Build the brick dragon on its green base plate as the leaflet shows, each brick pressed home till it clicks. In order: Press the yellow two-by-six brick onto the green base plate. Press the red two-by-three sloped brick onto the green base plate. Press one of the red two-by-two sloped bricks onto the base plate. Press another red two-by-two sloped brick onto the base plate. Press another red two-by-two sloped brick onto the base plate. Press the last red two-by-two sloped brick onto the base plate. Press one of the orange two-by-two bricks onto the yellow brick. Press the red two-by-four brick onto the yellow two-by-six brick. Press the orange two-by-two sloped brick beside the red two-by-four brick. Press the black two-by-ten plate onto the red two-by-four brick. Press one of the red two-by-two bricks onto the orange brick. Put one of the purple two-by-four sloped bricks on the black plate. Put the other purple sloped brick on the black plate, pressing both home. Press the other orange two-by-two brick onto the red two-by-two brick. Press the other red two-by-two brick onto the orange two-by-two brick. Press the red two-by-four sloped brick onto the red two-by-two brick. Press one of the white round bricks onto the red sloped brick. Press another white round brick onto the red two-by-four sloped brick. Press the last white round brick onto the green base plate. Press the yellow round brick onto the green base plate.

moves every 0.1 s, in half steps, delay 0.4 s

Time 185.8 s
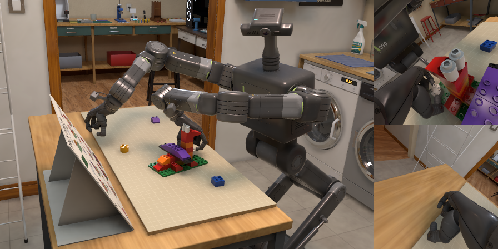C521 R421651606486598485428501569023t516520606i516573608m507544574r490540566l479539559e474585668 L513656586501598480401498488015t517475606i517433607m507455563r490457556l478459551e543597546

hold
L504502499t500496499i501505499
L504500499t500499500i500501500
L504498499t500501500i500499500
Lt500502500i500498500
L504490499t500503500i500498500
L504482499500500498500t499503500i499497500
L504476499t499503500e501482504
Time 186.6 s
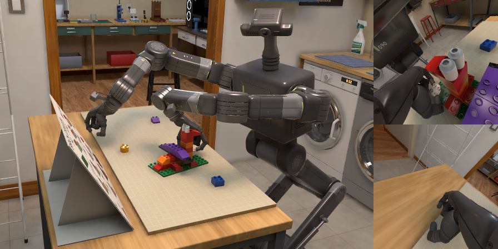C521 R421651606486598485428501569023t516520606i516573608m507544574r490540566l479539559e474585668 L513656586501598480401498488017t517475606i517432607m507455563r490457556l478459551e543598546

L510478500500500498500i500498500m500501504r500502502l500501502
L529486501m500501507r500501504l500502505
L543494501i500499500m500501507r500503505l500501504
L535504500m500500506r500501506
L516510499m500500504l500500502
L504522501r500499503
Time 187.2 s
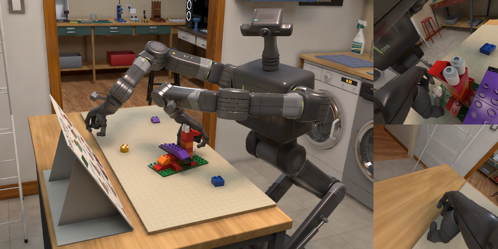C521 R421651607486598485428501569023t516520606i516573608m507544574r490540566l479539559e474585668 L514652586502598480401499488022t516479606i517428607m507456564r490458557l478459551e543595546

L502530500m500500502r500500502
L504532499r500500502l501500502e494540501
L504536497t499500501e496546499
hold
L503534495t497501502l500500501
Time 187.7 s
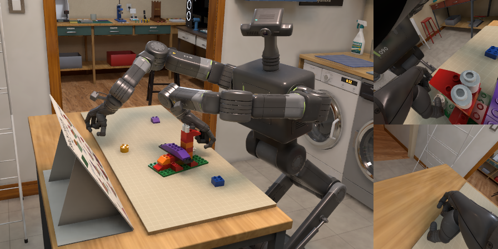C521 R421651606486598485428501569023t516520606i516573608m507544574r490540566l479539559e474585668 L520654587502598480401499488023t516480606i517427608m507457573r490460564l478460556e545596542

L505532495501500492500t497502503
L505532495t496503504
Lt495503504
L505522495
L505506495t494504505
